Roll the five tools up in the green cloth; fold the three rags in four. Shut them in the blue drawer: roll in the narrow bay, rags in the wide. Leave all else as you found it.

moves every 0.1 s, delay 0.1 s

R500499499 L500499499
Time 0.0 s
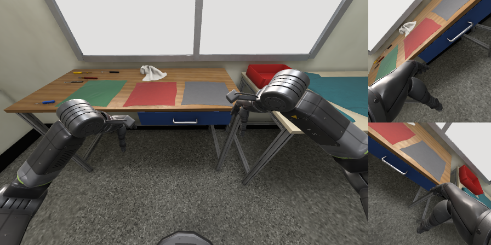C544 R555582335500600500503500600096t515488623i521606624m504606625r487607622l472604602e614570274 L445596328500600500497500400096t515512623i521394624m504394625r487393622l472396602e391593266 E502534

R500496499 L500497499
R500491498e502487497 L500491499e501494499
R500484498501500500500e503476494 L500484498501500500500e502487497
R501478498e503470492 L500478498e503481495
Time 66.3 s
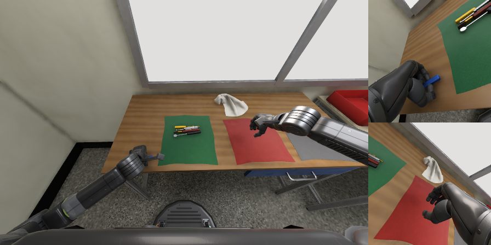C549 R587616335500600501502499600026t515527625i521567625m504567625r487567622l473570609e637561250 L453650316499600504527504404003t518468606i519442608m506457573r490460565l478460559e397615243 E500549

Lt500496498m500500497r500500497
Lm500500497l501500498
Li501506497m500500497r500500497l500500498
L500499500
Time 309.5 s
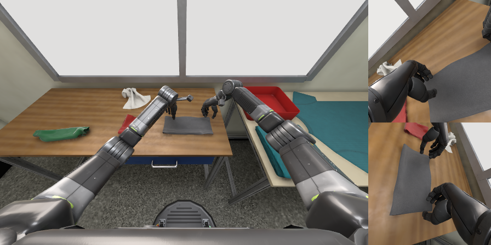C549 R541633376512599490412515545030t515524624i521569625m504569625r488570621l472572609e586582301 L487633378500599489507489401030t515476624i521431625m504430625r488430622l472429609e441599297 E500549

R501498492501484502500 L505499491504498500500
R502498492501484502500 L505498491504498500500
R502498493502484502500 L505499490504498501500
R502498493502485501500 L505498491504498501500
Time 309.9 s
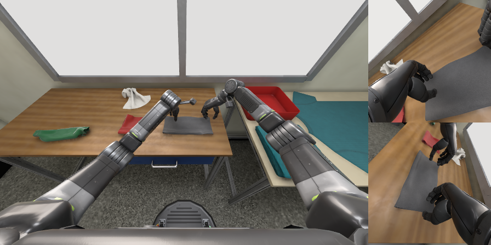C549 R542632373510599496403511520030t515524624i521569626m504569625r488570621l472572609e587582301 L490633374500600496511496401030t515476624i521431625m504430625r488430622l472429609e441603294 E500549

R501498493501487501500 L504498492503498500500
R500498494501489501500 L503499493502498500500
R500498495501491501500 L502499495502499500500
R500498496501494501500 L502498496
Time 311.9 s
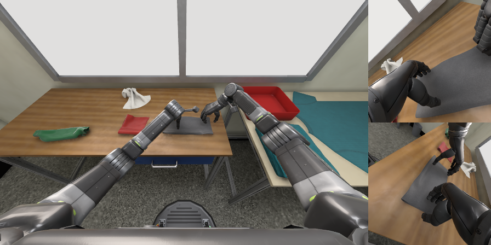C549 R542640371509600500400509501040t515519624i521574626m504574625r488575621l472577609e584584301 L492640372500600501514501401080t515501624i521406625m504406625r487406622l472405607e441608290 E500549

R499507500 L499508499
R499506500 L500506500
R499505499 L500505500
R499504498 L499504499
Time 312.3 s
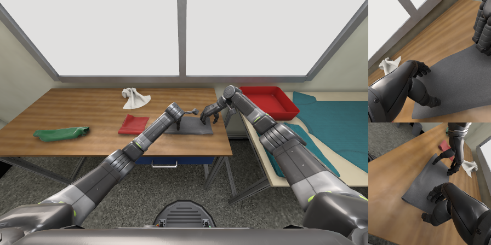C549 R542643371509600500400509501040t515519624i521574626m504574625r488575621l472577609e582585301 L492644372500600501514501401080t515501624i521406625m504406625r487406622l472405607e442608289 E500549

R499502499 L499503499
hold
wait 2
R500499499
R500500499 L500499499
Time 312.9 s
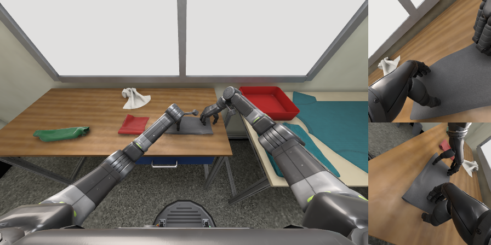C549 R542644372509600500400509501040t515519624i521574626m504574625r488575621l472577609e582586301 L492645372500600501514501401080t515501624i521406625m504406625r487406622l472405607e442609289 E500549

R499501498 L500500499
R499501498 L499501499
R500500499 L499501499
R500500499 L499501499
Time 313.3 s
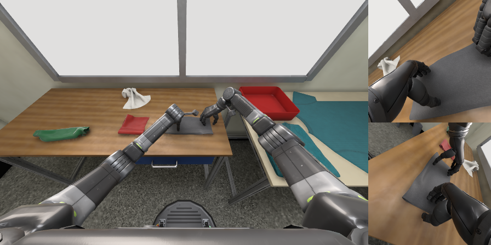C549 R542645371509600500400509501040t515519624i521574626m504574625r488575621l472577609e581586301 L492645372500600501514501401080t515501624i521406625m504406625r487406622l472405607e442609289 E500549

R499501499
L500501499
R500501499
hold
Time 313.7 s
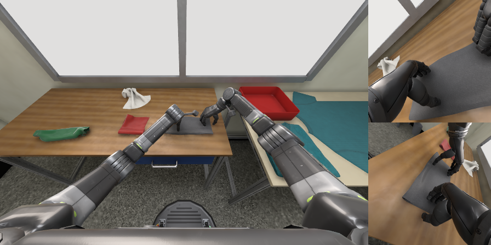C549 R542645372508600500400508501039t515519624i521574625m504574625r488575621l472577609e581586302 L492646372500600502514502401080t515501624i521406625m504406625r487406622l472405607e442609289 E500549

Ri500501500
Rm500501500 L499500499
Lt500499500
R500501498500501500500
R500501495500503500500 L500501500500502500500
R500500492500505499500 L500501500500505500500
R499501489500506499500m500501501 L500501500500507500500m500499500
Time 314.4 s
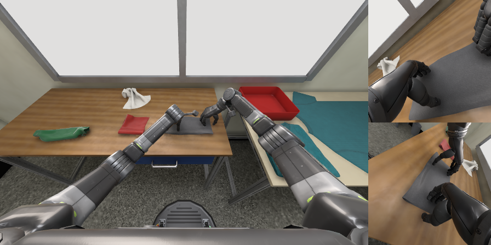C549 R542645371508600500400508503040t515519624i521574625m504574625r488575621l472577609e582587301 L492646372500600502513502401080t515501624i521406625m504406625r487406622l472405607e442609289 E500549

R499501486500508500500 L499500501500509500500t500499500
R499501483499510500500i500502501 L499500502500511500500
R499501481499512499500 L500500503500512499500m501499500
R497501480500512499500 L501500503500513499500
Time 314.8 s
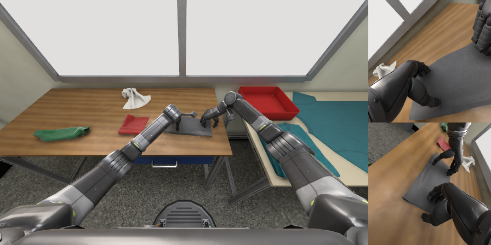C549 R541645366508600499401508514040t515519624i521574625m504574625r488575621l472577609e590591295 L492646373500600502500502400080t515501624i521406625m504406625r487406622l472405607e439608289 E500549

R496502480500512500500 L501500502500513500500
R496502481499512500500 L501500502500513500500
R496501481499512499500i501501500 L501501502500513500500
R495501481499512499500 L502501502500513500500
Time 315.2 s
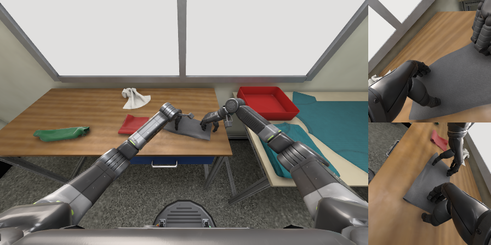C549 R540645359507600498405508532041t515519624i520575626m504575626r488575621l472577609e598594288 L493646374500600502482502402080t515501624i521406625m504405625r487406622l472405607e436607290 E500549

R494501482499512500500m500500499 L502500502500512500500t500499501m500500501
R494501482499512500500 L502500502500512500500
R493501482500512499500 L502501502500512500500
R492501482500512499500i500500499 L503501501500513499500t499499500
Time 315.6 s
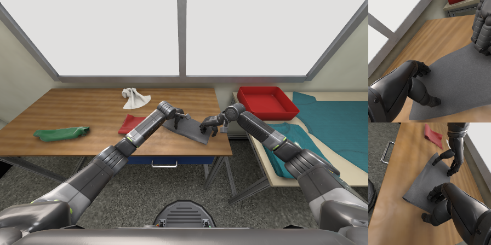C549 R537645351507600496414508550041t515519624i521575626m504575625r488575621l472577609e603597281 L494646376500600502462502408080t515501625i521406625m504406625r487406622l472405607e435604292 E500549

R491501482499513500500 L503501501499513499500t499500500i500501500r500501500l500501500
R491501483499513500500 L503500501499513500500t500496501i500503501m500501500r500506500l500505502
R490501484500513500500m500500501 L504500500500513500500t500491501i500506501m500503500
R490500484500512499500 L505501500500513500500t500490501
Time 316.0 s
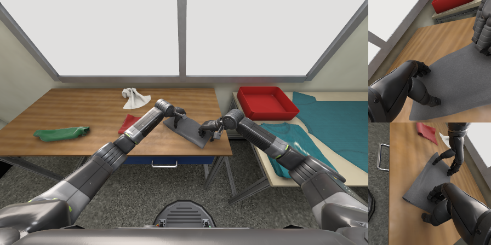C549 R534645345506600495423508563040t515519624i521574625m504575625r488575621l472577609e605599278 L496646376501600501447501415079t515501625i521407625m504406625r487408622l472406608e435602294 E500549

R489500483499512499500i501500501m500500501 L505501500500512500500t500490500i500505500m500502500
R488501484499513500500 L505501500500512500500t500493500m500502500r500501500l500501500
R488501486500513500500i500500501 L505500499500513500500t500497500i500501500r500502500l500502500
R487501486500513500500 L505500499500513499500t500500499i500501500m500502500r500503500l500503500
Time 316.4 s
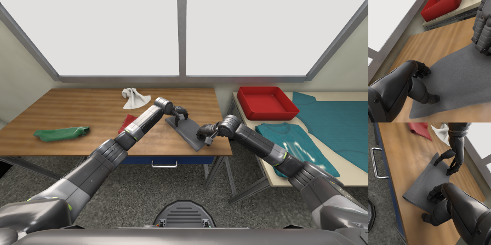C549 R530645339505600494436508577040t515519624i521574625m504574625r488575621l472577609e604603275 L498646377501600501433501426066t515493625i521413626m504410625r488412622l472410609e436600296 E500549

R487501486499512499500 L506501499500513499500t500501500r500504500l500503500
R487501486499512499500 L506500499500512500500t500502500
R486501487499513500500 L506500499500512500500m500501500r500503500l500502500
R485501488499513500500 L506500498500513500500t500500499
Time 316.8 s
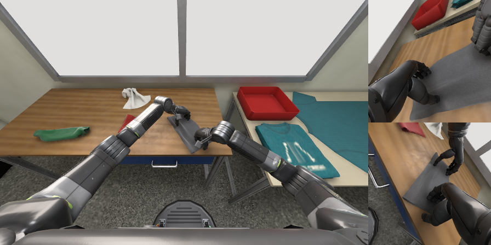C549 R525645334504600493451508587040t515519624i521574626m504574625r488575621l472577609e600608273 L500646377501600500420501440067t515495625i521413626m504412625r488416622l472414609e438597298 E500549

R485501489499512499500 L506500498500513500500t500500499
R485501489499513499500 L506500498500513500500
R485501489500513499500 L506500497500512500500r500501500l500501500
R485501490500512500500 L507500497500513500500t500499500m500501500
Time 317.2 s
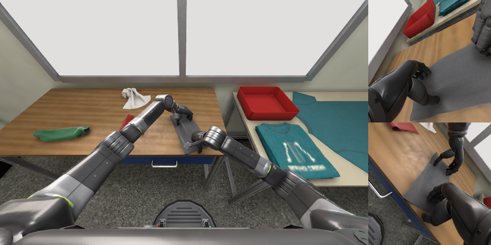C549 R519645330502600492469508595040t515519624i521574626m504574625r488575621l472577609e593613272 L503646377501600500410501456067t515495624i521414626m504413625r488417622l472415609e442594301 E500549

R485500491499512500500 L507500497500513500500
R485500492499513500500 L507500496500512500500
R485501494500512499500m500501500 L506500496500511500500i500501499r500501500
R487501495500510499500 L505500496500510500500
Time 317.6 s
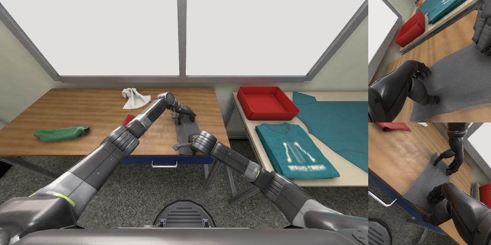C549 R513645326500600492487508599040t515519624i521574626m504574625r488575621l472577609e584617272 L506646376502600500404502473067t515496624i521414626m504413625r488418622l472416609e448591303 E500549

R490501495499508500500i501501499 L504500497500508501500l500501500
R493500496499506500500 L503500498500506501500t500498500i500501500m500501500r500501500l500502500
R496500497 L502500498500504500500
Lr500502500
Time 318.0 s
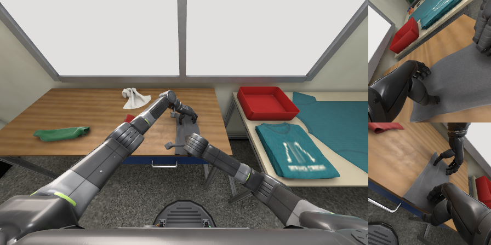C549 R508645325500600492500508600041t515519624i522575625m504575625r488575621l472577609e577619272 L508646375501600500401501485066t515495624i521415625m504414625r488419622l472417609e452587305 E500549

R499500499500501500500i499500501 Lt500498500i500501500m500501500
Ri499499501m500499500
Ll500501500
Lt500498500
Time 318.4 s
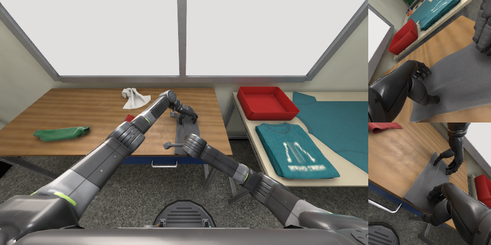C549 R508645325500600492501508600041t515519624i521575625m504575625r488575621l472577609e576619272 L508646375502600500401502486064t515495624i521416625m504415625r488421622l472418609e453587305 E500549

hold
Lt500502501i500496501m500496501r500494500l501496500
Lt500506501i500491501m500491501r500486500l500488499
Lt500508500i500489500m500489500r500484500l500487498
Lt500508499i500491499m501490499r500489499l500492498
Lt500506499i500494499m501493500l500495498
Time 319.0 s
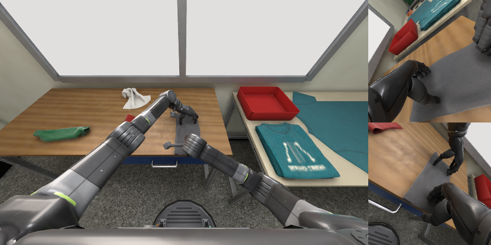C549 R508645325500600492501508600040t515519624i521575626m504574625r488575621l472577609e576619272 L508646375502600500401502486076t515499625i521408626m503408625r488408622l472408608e453587305 E500549

Ri500499499 Li500498500m501495500
hold
Lt500502500i500501500m500497500
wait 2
Rm500501500 L499495499t500501500m499499500
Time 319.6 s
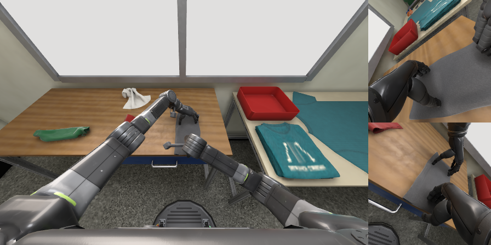C549 R508645325500600492501508600040t515519624i521574625m504574625r488575621l472577609e576619272 L508646375502600500401502486086t515504624i521403625m505402625r488403621l472403606e453587305 E500549

Ri501500501 L499490499
L499483499t500499500i500501500r500501500l500501500
Rm500501501 L498478498500499500500t500493501i500504501m500502500r500505500l500504502
R500501498502499500500i500501500 L492477497500495500500t500498500i501500500r500499500l500499500
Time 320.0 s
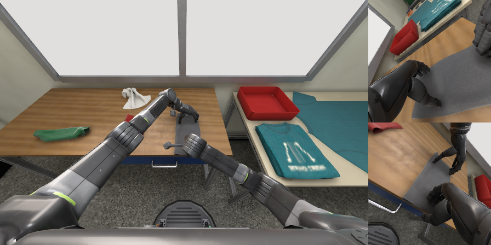C549 R508645325500600492501508600040t515519624i521574625m504574625r488575621l472577609e576619272 L508641374501600500401501486086t515504624i521404625m504401625r488404621l472404606e450587305 E500549

R499501497504499500500i500501500 L485481494500491500500i500499500r500498500
R499502495506500500500 L478486492500487500500
R499502495508500499500 L476490490499485500500
R500503494511500499500 L475492490499485500500
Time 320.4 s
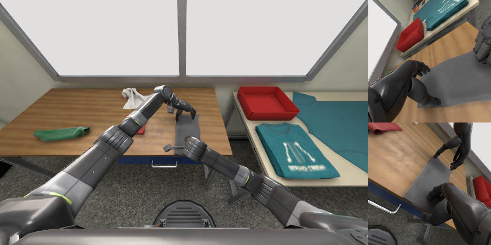C549 R508645324500600497501503600040t515519624i521574625m504575625r488575621l472577609e577620270 L502635373501600501403501474084t515502624i521404625m504403625r488403621l472404607e440591302 E500549

R501504493513499500500m500499500 L475492490500485500500
R501504492514499500500 L475492490500484500500
R500504492514500500500 L475492489499485500500
R500504492514500500500 L476493490499485500500
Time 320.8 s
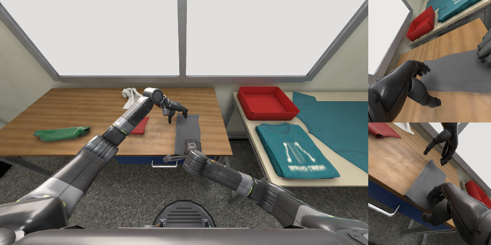C549 R508647323501599515500485599041t515519624i521575625m504575626r488575621l472577609e581622265 L492631369501600501412501452084t515503624i521404625m504403625r488403621l472404607e426597296 E500549

R499504493515500501500e508503488 L475493491500485500500
R500505493515500501500e507502489 L475492490500485500500
R500505493514500500500m500498499 L475492490499485501500e477501487
R500504493514500500500 L475492491499484501500
